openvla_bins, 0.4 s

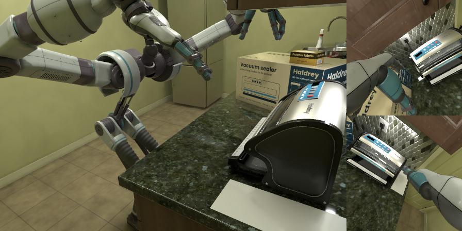R -17 -106 652, 3 92 40, 83 20 -53, 34, tips 72 128 92, 38 176 122, 6 189 126. L 350 -324 953, 6 92 39, -83 -17 54, 119, tips 21 14 152, 30 -130 154, 6 -130 154. Camera 452, -6 -92 -38

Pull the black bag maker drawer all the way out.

155 134 199 132 126 134 73 128 128 128 128 128 128 128 128 128 128 128 128 128 128 128 255 128 128 128 128 128 128 128 128 128
